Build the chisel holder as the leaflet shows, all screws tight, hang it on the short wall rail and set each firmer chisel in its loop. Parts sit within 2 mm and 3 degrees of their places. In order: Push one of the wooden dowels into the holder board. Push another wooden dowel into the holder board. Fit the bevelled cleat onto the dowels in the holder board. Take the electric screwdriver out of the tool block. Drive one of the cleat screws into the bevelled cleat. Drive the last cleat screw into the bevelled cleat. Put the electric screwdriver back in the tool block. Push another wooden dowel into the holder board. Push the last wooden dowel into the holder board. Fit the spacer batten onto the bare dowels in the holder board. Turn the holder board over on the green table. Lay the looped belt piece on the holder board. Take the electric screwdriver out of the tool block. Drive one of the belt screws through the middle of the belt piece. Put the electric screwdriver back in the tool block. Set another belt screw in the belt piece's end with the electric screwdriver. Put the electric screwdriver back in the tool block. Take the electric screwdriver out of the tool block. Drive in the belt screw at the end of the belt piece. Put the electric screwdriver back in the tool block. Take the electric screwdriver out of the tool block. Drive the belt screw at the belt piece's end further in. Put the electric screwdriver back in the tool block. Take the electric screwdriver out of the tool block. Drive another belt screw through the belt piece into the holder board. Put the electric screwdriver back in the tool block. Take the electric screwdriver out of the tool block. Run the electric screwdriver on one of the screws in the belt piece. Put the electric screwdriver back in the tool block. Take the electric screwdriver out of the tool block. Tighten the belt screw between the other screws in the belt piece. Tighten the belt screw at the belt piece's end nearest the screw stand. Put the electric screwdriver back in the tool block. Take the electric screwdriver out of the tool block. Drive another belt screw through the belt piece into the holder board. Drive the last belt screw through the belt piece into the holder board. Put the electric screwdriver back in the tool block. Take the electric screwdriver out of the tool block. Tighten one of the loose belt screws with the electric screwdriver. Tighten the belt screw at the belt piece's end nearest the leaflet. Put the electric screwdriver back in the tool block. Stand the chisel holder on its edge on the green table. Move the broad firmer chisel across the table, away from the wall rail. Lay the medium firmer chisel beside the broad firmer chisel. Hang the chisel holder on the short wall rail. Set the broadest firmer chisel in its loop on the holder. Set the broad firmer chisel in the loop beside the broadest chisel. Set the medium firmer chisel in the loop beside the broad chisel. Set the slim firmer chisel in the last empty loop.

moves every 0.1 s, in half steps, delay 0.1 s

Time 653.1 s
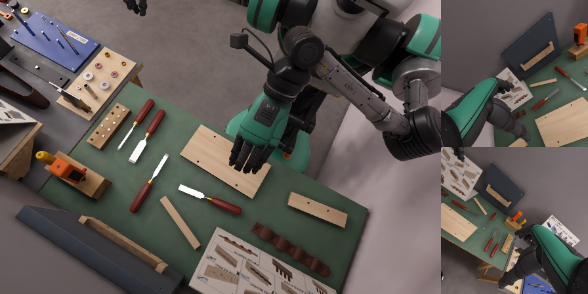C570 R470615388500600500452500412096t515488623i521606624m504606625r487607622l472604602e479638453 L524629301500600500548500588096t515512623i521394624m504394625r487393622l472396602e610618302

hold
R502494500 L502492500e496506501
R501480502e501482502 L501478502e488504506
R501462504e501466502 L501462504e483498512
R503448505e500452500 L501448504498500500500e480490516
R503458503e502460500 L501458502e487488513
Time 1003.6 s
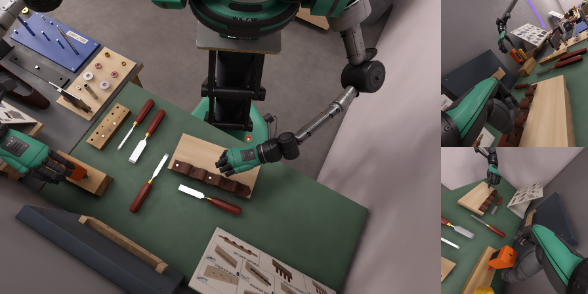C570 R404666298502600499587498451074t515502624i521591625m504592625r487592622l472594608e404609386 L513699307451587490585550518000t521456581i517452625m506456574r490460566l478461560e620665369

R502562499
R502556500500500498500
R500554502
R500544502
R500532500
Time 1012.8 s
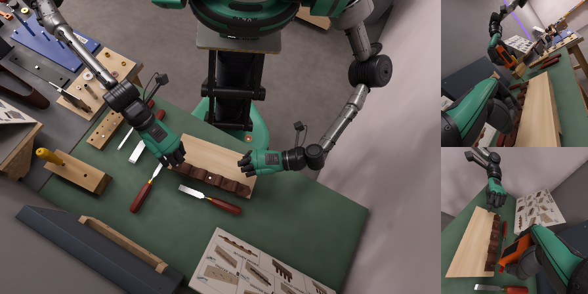C570 R478676310504600496575494434036t513516624i516567625m504567625r486564622l472563609e403611388 L531699307450587499587550502000t521456581i517452625m506456574r490460566l478461560e625663371

hold
hold
hold
Rt498539488
hold
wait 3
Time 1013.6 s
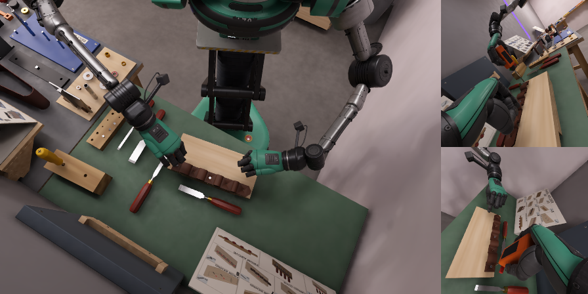C570 R479676310504600496575494434036t513516624i516566625m504567625r486564622l472563609e403611388 L531699307450587499587550502000t521456581i517452625m506456574r490460566l478461560e625663371

R500496502
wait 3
R501500502
hold
R501502502
R500502502
R500504502
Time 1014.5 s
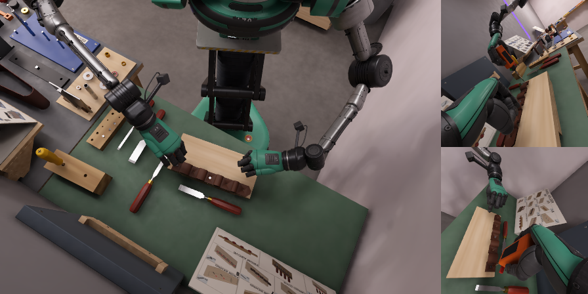C570 R479676311505600496575494434036t512516624i516566625m504567625r486564622l472563609e403611388 L531699307450587499587550502000t521456581i517452625m506456574r490460566l478461560e625663371

hold
R500502500
hold
hold
hold
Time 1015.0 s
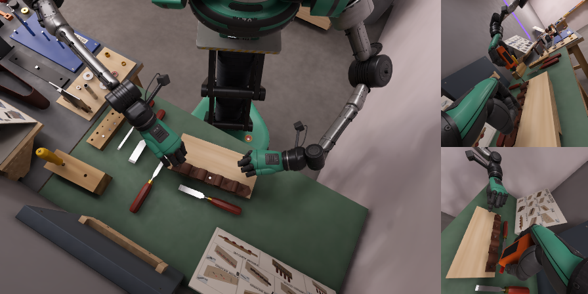C570 R479677311505600496575494434036t512516624i516566625m504567625r486565622l472563609e403611388 L531699307450587499587550502000t521456581i517452625m506456574r490460566l478461560e625663371

hold
R500500502502500500500t500539488i504473489m500484493r501494498 L490524518499500494500
R499502504 L481548537500500490500
R499506504i500476491 L477560546501500486500
R499508506t502540488i494482494 L479556545499500485500e503506507
R499510504t504539487i494481493 L485542529e501504502
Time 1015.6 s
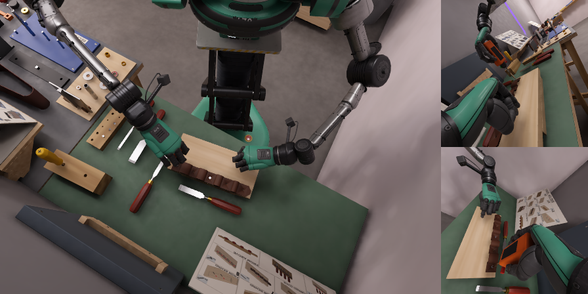C570 R479677311505600496575493434035t511516624i525566626m504568626r486565622l472563609e403611388 L527709315457590499590543502000t521456581i517452625m506456574r490460566l478461560e625664373

R498512501504500501500t504539488i497478492 L496528509
R496514501e499494496 L500520500502500500500
R495516503 L500518502
R497518503t509542484i497474490m501481494l500499500 L499514504
R497522503t511540485i496473490m501478494r502495499l500493500 Li500501500
